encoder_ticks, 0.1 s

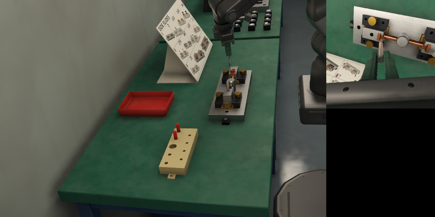R joints -19 19 104 -18 64 14, 434 -2 191, -1 -29 -96, -23 93 -28, 12. Torso joints 472. Base. Camera 226 1449 830, 29 -81 -51, -96 -24 -15
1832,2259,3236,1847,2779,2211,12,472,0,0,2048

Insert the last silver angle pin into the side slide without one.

1876,2268,3275,1819,2729,2190,0,472,0,0,2048
